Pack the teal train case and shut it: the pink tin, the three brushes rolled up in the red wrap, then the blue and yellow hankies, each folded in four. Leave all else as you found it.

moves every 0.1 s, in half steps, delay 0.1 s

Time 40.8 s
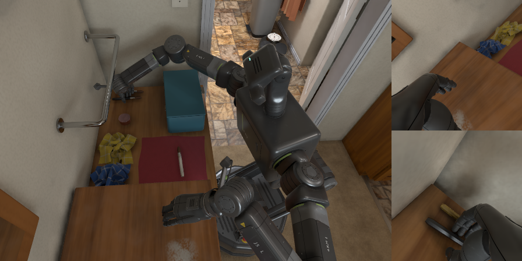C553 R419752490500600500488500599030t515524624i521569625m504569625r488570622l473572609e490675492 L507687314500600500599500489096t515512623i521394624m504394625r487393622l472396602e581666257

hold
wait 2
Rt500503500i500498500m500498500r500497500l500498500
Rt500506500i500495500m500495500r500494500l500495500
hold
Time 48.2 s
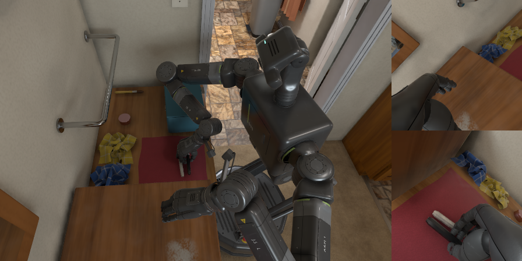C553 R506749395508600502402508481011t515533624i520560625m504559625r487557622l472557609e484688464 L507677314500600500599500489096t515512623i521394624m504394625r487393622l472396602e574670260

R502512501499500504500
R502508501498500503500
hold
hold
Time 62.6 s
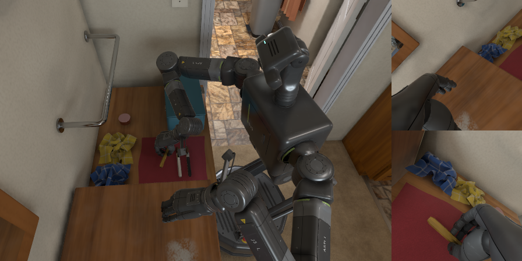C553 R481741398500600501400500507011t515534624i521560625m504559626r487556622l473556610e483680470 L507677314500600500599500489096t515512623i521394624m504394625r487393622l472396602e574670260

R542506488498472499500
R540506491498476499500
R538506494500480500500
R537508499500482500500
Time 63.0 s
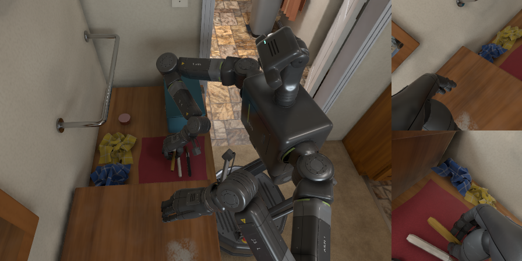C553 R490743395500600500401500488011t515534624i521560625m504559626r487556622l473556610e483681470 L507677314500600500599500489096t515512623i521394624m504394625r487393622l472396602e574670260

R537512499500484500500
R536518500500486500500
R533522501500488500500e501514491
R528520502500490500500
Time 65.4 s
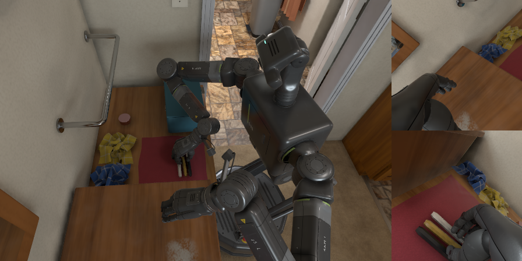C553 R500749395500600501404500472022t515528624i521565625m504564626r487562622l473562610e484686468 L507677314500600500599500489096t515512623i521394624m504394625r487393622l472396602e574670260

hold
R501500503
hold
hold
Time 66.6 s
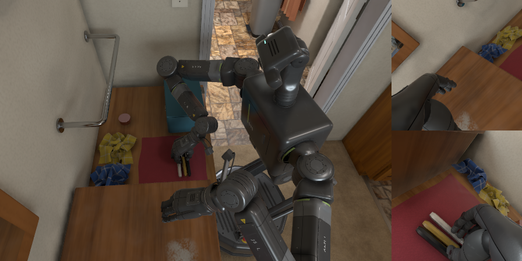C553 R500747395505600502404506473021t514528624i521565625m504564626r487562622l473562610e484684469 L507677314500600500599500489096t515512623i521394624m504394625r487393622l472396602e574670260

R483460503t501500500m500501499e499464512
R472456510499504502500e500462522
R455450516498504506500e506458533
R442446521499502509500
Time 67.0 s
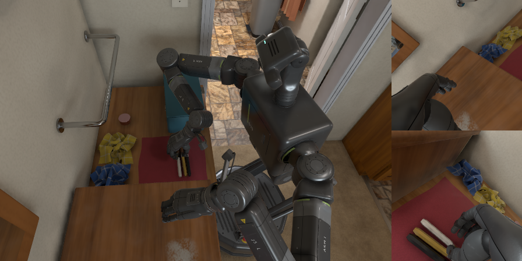C553 R496738396508600502403509476022t515528624i521565625m504565625r487566622l473568610e484677472 L507677314500600500599500489096t515512623i521394624m504394625r487393622l472396602e574670260

R434446523498502511500
R435450524496502509500
R444456522497502508500
R457466517498502506500
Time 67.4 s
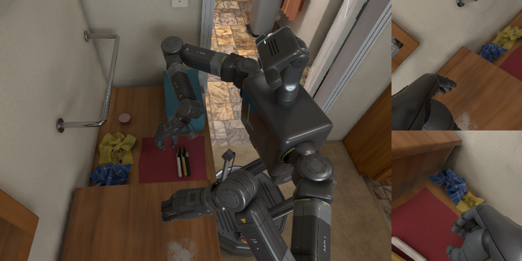C553 R482728401502600500403502477022t515528624i521565625m504565625r487566622l473568610e487670482 L507677314500600500599500489096t515512623i521394624m504394625r487393622l472396602e574670260

R477480509
R492492504
hold
R502498501
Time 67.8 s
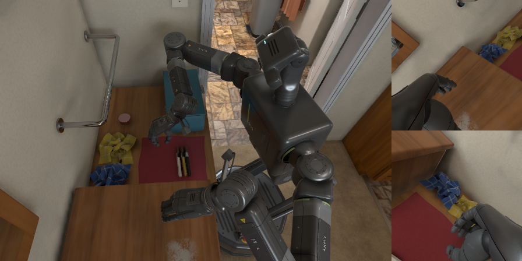C553 R477725402500600500403500477022t515528624i521565625m504565625r487566622l473568610e489667486 L507677314500600500599500489096t515512623i521394624m504394625r487393622l472396602e574670260

hold
B496501498
B486505491
B471511482
B458516475
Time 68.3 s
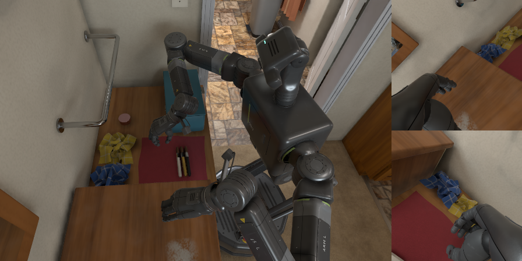C553 R479725403501600500402501478022t515528624i521565625m504565625r487566622l473568610e493668487 L507678315500600500599500488096t515512623i521394624m504394625r487393622l472396602e575670260

B449519470
B448520469
B451519471
B460515476
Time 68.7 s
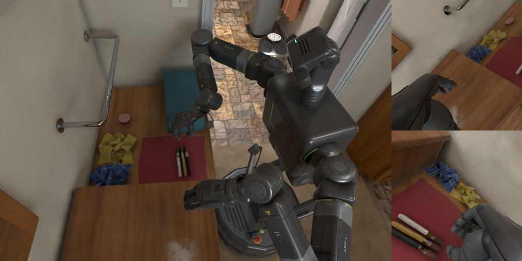C553 R503724411500600499401500486022t515528624i521565625m504565625r487566622l473568610e522667494 L524677321499600500598501480096t515512623i521394624m504394625r487393622l472396602e585670260

B474510484
B489504492
hold
hold
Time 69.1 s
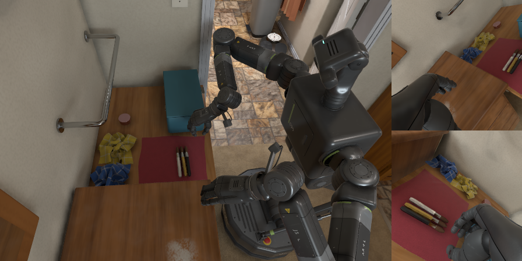C553 R517724415499600500400499492022t515528624i521565625m504565625r487566622l473568610e540668497 L534677323499600500597501475096t515512623i521394624m504394625r487393622l472396602e591670260

hold
hold
hold
hold
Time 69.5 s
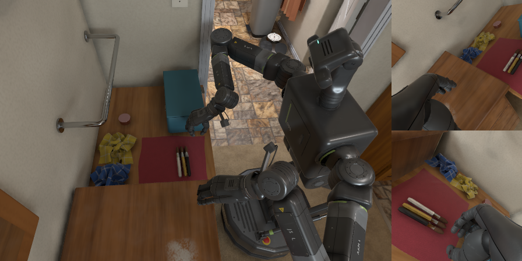C553 R515725415500600500400500492022t515528624i521565625m504565625r487566622l473568610e539668497 L531677324500600500597500475096t515512623i521394624m504394625r487393622l472396602e590670260

hold
hold
hold
hold
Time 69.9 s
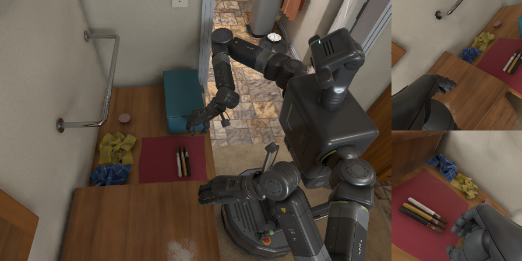C553 R515725415500600500400500492022t515528624i521565625m504565625r487566622l473568610e539668497 L532677324500600500597500475096t515512623i521394624m504394625r487393622l472396602e591670260

R496486524501500503500t500494500i500506500m500506500r500506499l500506500
R486472549499500504500t500491500i500509500m500509500r500509499l500509500
R479460570499498509500
R477456581499498509500
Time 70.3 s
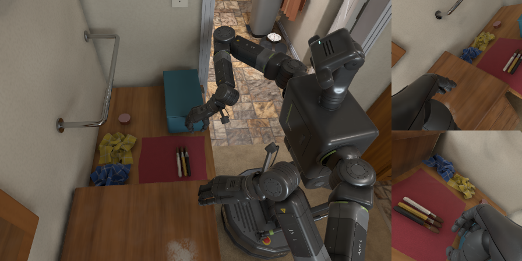C553 R514722420499600500400499492031t515524624i521570625m504570625r487570621l473573610e543666501 L532677324500600500597500475096t515512623i521394624m504394625r487393622l472396602e591670260

R476456588499498509500
R477458591499500512500
R481466591499500512500
R489476587498498513500
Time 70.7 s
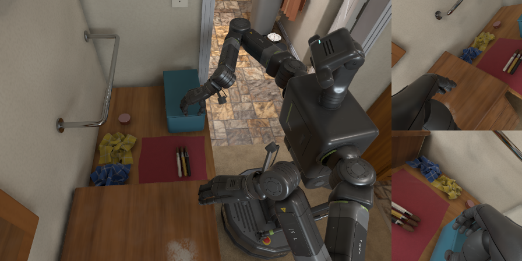C553 R508714437492600499401491490039t515520624i521574625m504574625r487575621l473577610e562665516 L532677324500600500597500475096t515512623i521394624m504394625r487393622l472396602e591670260

R501488588498498513500
R514498589499498516500
R528502594498498521500e647512530
R540506597497498522500
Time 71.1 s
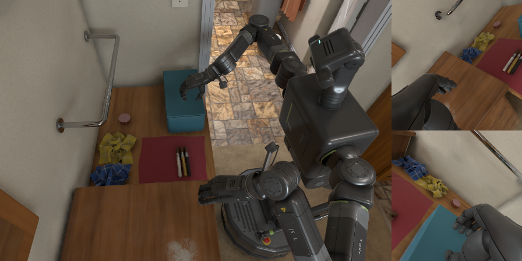C553 R507711456482598498402482489039t515520624i521574625m504574625r487575621l473577610e585666525 L532677324500600500597500475096t515512623i521394624m504394625r487393622l472396602e591670260

R546506589497498522500
R547510583497498522500
R543512565497500522500
R536512546498500521500
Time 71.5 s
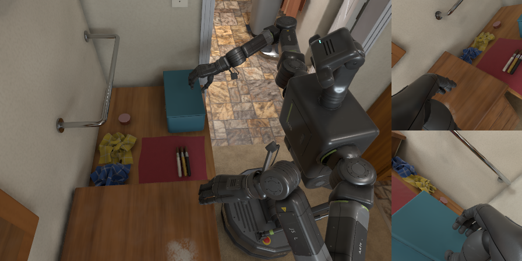C553 R516712474466594495407466488039t515520624i521574625m504574625r487575621l473577610e618667526 L532677324500600500597500475096t515512623i521394624m504394625r487393622l472396602e591670260

R526518525498498521500
R521526512498498521500
R517534507496500519500
R515538503496500519500
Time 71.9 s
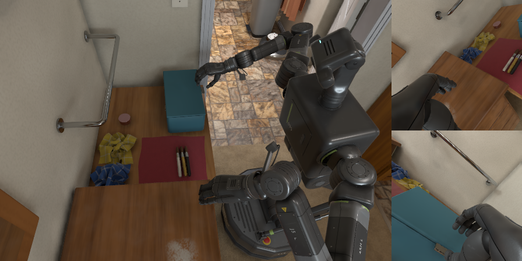C553 R521716481452588494413452488039t515520624i521574625m504574625r487575621l473577610e635672520 L532677324500600500597500475096t515512623i521394624m504394625r487393622l472396602e591670260

R511536502496500517500
R509528501498500513500
R504516501
hold
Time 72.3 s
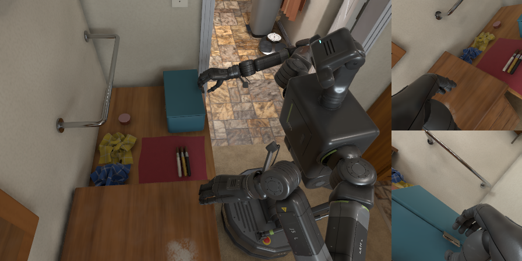C553 R524723482442581492420441489039t515520624i521574625m504574625r487575621l473577610e644686513 L532677324500600500597500475096t515512623i521394624m504394625r487393622l472396602e591670260

hold
hold
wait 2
R497498498
hold
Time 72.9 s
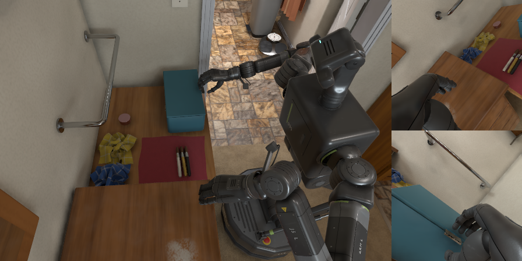C553 R524724482442581492420441489039t515520624i521574625m504574625r487575621l473577610e645687512 L532677324500600500597500475096t515512623i521394624m504394625r487393622l472396602e591670260

hold
hold
R492498497
R483498496
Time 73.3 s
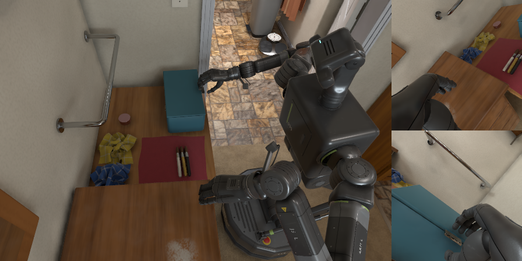C553 R524724482442581492420441489039t515520624i521574625m504574625r487575621l473577610e644687512 L532677324500600500597500475096t515512623i521394624m504394625r487393622l472396602e591670260

R475498495
R473498496
R475496495
R481498496
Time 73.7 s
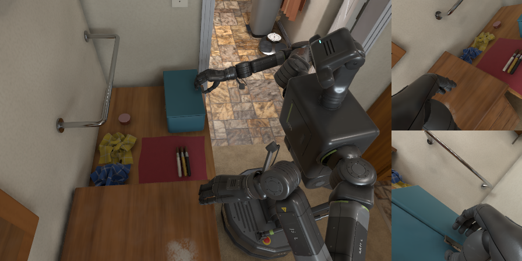C553 R519724481442581492420441489039t515520624i521574625m504574625r487575621l473577610e640689515 L532677324500600500597500475096t515512623i521394624m504394625r487393622l472396602e591670260

R489498498
hold
hold
hold
R498494499499502497500
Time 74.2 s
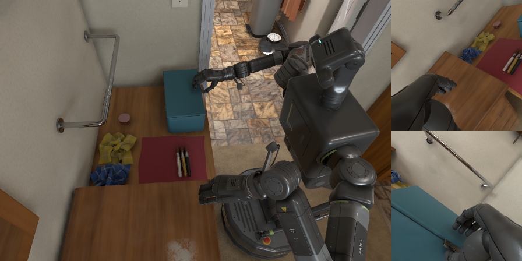C553 R517724481442581492420441489040t515519624i521574625m504574625r487575621l473577610e637690516 L532677324500600500597500475096t515512623i521394624m504394625r487393622l472396602e591670260

R497488498
R497486498
R498484499501498498500t500502500
R498484499501500496500
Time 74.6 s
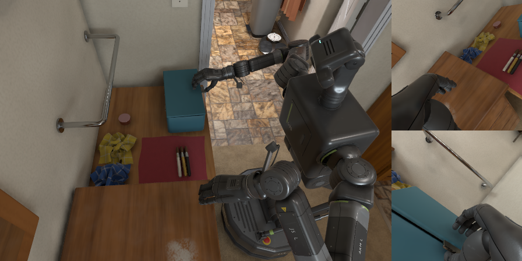C553 R517722481443582492419442490042t515517624i521574625m504574625r487575621l473577610e636689516 L532677324500600500597500475096t515512623i521394624m504394625r487393622l472396602e591670260

R498486499
R497486498t499503500
R498486499501500498500t499504500
R497484501502500497500
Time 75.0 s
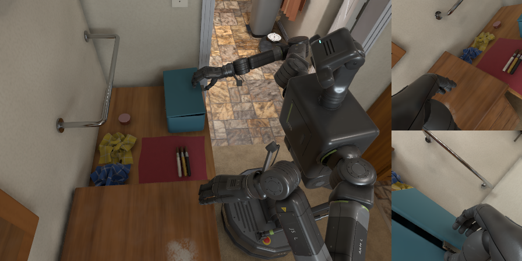C553 R516719481444583493418444490042t515517624i521574625m504574625r487575621l473577610e635686518 L532677324500600500597500475096t515512623i521394624m504394625r487393622l472396602e591670260

R497486501501500496500
R497490498t500504500
hold
Rt500505500
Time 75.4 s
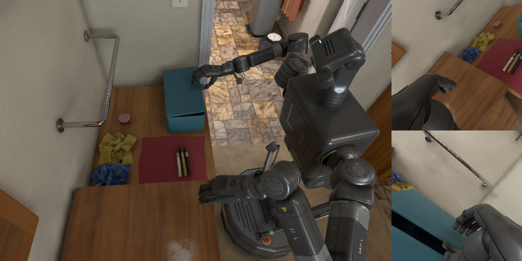C553 R516717481446584493417446490041t515518625i521574625m504574625r487575621l473577610e633682520 L532677324500600500597500475096t515512623i521394624m504394625r487393622l472396602e591670260

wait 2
R496482499501500498500t500503499i500496500m500496500r500496500l500497500
R493466500502500494500t500502499i500495500
R491456499503498492500i500495500m500496500r500496500
R489456498501498491500t500505500i499500500m500501500r500496500l500495500e477456513
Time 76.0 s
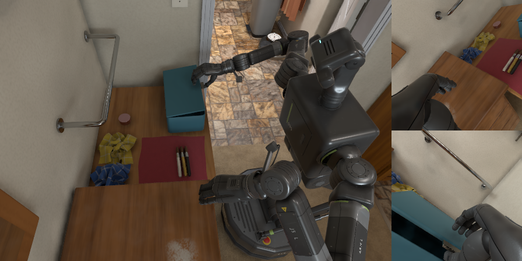C553 R516714481447585493416447490038t516518625i521571625m504571625r487572621l473575610e632678521 L532677324500600500597500475096t515512623i521394624m504394625r487393622l472396602e591670260

R489454498501500491500t500509499i500499500m500501500
R489454498501500491500t500514498i500497499m500500499
R486458495502500489500t500515497i500495499m500498499
R483462496502500489500t501513497i500494498m500495499r500498500l500498500
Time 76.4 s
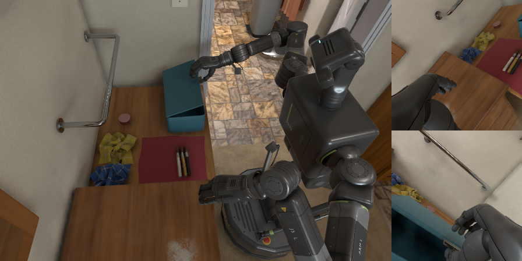C553 R514705481453588494413452488030t516524624i521569625m504571625r487568621l473570610e627670523 L532677324500600500597500475096t515512623i521394624m504394625r487393622l472396602e590670260

R479464495502500489500t500509498i500495499r500496500l500496500
R476466496502500487500m500496500r500496500
R475468495502500487500t499490503i500505502m500501502r500503500l500503499
R472470495502500487500t499488503
